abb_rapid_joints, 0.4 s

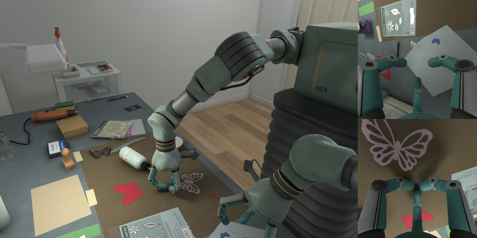R joints 99 -23 142 89 68 55 69, 520 -210 758, 1 10 -99, 81 58 7, 14, tips 0 -16 132, 12 7 132, -12 7 132. L joints 83 37 -103 121 -150 71 -81, 491 73 850, 40 -30 -86, -87 -43 -25, 49, tips 0 32 133, 28 -16 133, -28 -16 133. Torso joints 341. Camera 791 353 1325, -43 -78 -45, -88 48 -1
T_ROB_R: MoveAbsJ [98.9,-23.2,141.6,89.4,67.7,55.3,69.0], vmax, fine, tool0;
T_ROB_R: g_MoveTo 13.9;
T_ROB_R: Set_thumb [0.0,-16.4,132.0];
T_ROB_R: Set_index [12.3,7.3,131.9];
T_ROB_R: Set_middle [-12.4,7.0,132.0];
T_ROB_L: MoveAbsJ [82.8,36.9,-102.9,121.3,-150.0,71.0,-80.7], vmax, fine, tool0;
T_ROB_L: g_MoveTo 48.6;
T_ROB_L: Set_thumb [0.0,32.5,133.4];
T_ROB_L: Set_index [27.9,-16.0,133.4];
T_ROB_L: Set_middle [-27.9,-15.9,133.1];
Set_torso [341.3];

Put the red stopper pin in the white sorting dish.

T_ROB_R: MoveAbsJ [97.6,-23.0,141.4,88.3,68.4,54.8,69.1], vmax, fine, tool0;
T_ROB_R: g_MoveTo 14.6;
T_ROB_R: Set_thumb [0.0,-16.4,132.5];
T_ROB_R: Set_index [12.8,8.2,132.4];
T_ROB_R: Set_middle [-13.5,7.4,132.5];
T_ROB_L: g_MoveTo 49.1;
T_ROB_L: Set_thumb [0.0,32.7,133.4];
T_ROB_L: Set_index [28.2,-16.1,133.5];
T_ROB_L: Set_middle [-28.5,-15.9,133.1];
